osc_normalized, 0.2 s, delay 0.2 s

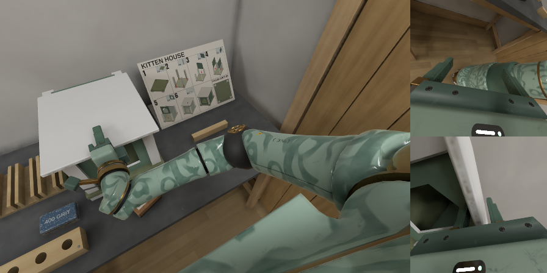R 543 36 1083, 100 0 -2, 2 0 100, 36. L 110 351 786, 54 -58 -62, -41 -82 40, 110. Base. Head -30 51. Camera 93 -38 1516, 55 -31 -78, -50 -87 0

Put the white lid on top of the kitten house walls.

[-0.113, 0.001, 0.014, 0.000, 0.000, 0.000, 0.34, 0.000, 0.000, 0.000, 0.000, 0.000, 0.000, -1.00, 0.000, 0.000, 0.000, 0.000, 0.000]
